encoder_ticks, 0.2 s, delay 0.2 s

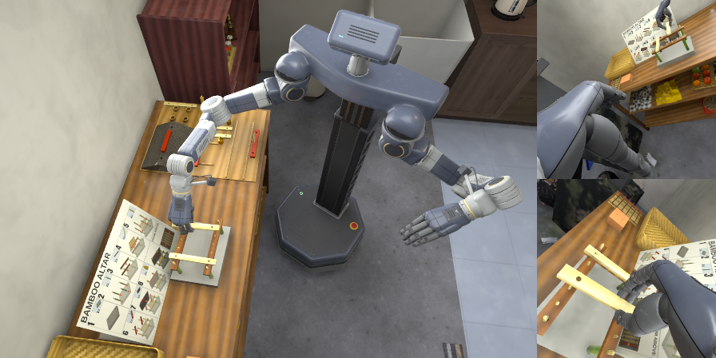R joints 40 73 -69 62 75 -64 -15, 654 -235 199, -1 1 -100, 87 50 0, 15, tips 15 32 124, 24 61 125, 6 62 125, -10 43 56, -22 41 51. L joints 100 70 -38 101 113 -104 -31, 313 409 395, 19 -15 -97, -77 60 -24, 96, tips 15 12 123, 21 -106 124, 4 -106 125, -13 -107 122, -28 -104 102. Torso joints 624. Base. Camera 923 311 1374, -42 -32 -85, -60 80 0
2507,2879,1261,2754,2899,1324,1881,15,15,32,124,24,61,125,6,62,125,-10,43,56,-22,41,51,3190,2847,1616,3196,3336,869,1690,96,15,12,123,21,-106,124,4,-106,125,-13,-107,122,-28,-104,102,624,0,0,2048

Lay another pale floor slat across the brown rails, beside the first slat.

2356,2888,1276,2561,2878,1399,1863,0,17,49,118,22,52,122,6,53,121,-10,44,55,-21,41,51,3191,2848,1617,3197,3338,869,1692,96,15,12,123,21,-106,124,4,-106,125,-13,-107,122,-28,-104,102,623,0,0,2048
